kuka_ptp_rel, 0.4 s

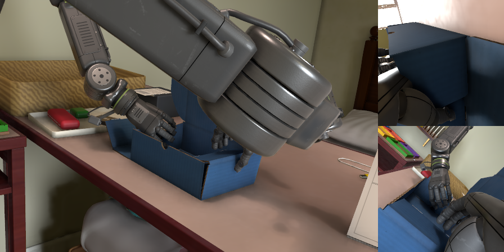R joints 50 36 -63 69 122 -64 -87, 520 -101 872, -3 40 -92, -6 91 40, 51, tips 12 5 104, 18 69 105, 4 68 105, -10 69 102, -23 71 92. L joints 90 32 -146 103 138 34 -111, 525 105 834, 81 2 -59, 5 99 11, 0, tips 17 -35 105, 24 -45 105, 4 -43 103, -10 -40 101, -23 -41 92. Torso joints 762. Base. Camera -1 -614 1124, 61 74 -27, 79 -61 10

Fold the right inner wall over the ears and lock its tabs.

R: PTP_REL {A1 8.50, A2 -1.47, A3 -11.38, A4 5.55, A5 -15.45, A6 2.47, A7 17.89}
R: GRIP(35.1)
R: SET_thumb({thumb_x 0.3, thumb_y 0.0, thumb_z -0.2})
R: SET_index({index_x 0.0, index_y -1.1, index_z 0.0})
R: SET_ring({ring_x 0.0, ring_y -1.9, ring_z 0.0})
R: SET_little({little_x 0.2, little_y -2.4, little_z 0.3})
L: PTP_REL {A1 -0.11, A2 -0.07, A3 0.02, A4 -0.10, A5 -0.01, A6 0.03, A7 0.00}
